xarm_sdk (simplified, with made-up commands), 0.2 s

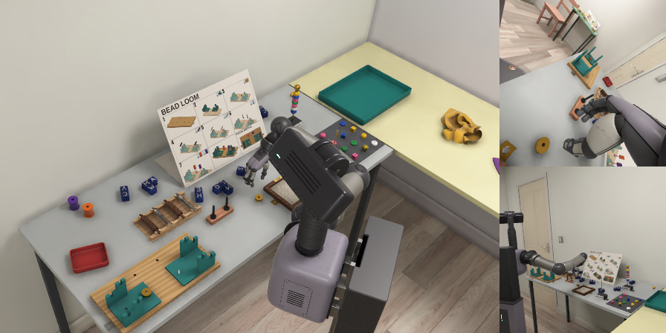R 319 -430 910, 0 1 -100, 49 87 1, 40, tips 12 13 105, 20 66 105, 5 66 105, -8 34 55. Base. Camera -48 847 2210, 22 -70 -68, -93 -35 7
arm.set_servo_cartesian([318.6, -430.5, 910.1, 179.5, -0.2, 150.7])
arm.set_gripper_position(419)
arm.move_thumb(12.1, 13.4, 104.6)
arm.move_index(20.4, 65.6, 105.3)
arm.move_middle(5.1, 65.9, 105.3)
arm.move_ring(-8.4, 34.0, 55.3)
base.move(0.0, 0.0, 0.0)

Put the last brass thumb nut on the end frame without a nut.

arm.set_servo_cartesian([309.4, -446.6, 864.2, 179.8, 0.2, 162.2])
arm.set_gripper_position(423)
arm.move_thumb(12.2, 13.1, 104.7)
arm.move_index(20.4, 65.8, 105.4)
arm.move_middle(5.0, 65.4, 105.3)
arm.move_ring(-8.4, 34.0, 55.4)
base.move(-0.1, 0.1, 0.0)
